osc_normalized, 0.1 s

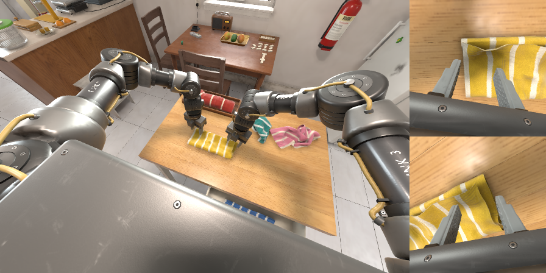R 513 18 891, 2 5 -100, -26 -97 -6, 54. L 511 234 891, 1 -3 -100, -26 -97 2, 51. Base. Camera 115 26 1519, 50 20 -84, 37 -93 0

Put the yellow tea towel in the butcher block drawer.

[-0.044, -0.001, -0.010, 0.000, 0.004, 0.112, 0.03, -0.045, 0.004, -0.007, -0.009, 0.007, 0.113, -0.01, 0.000, 0.000, 0.000]
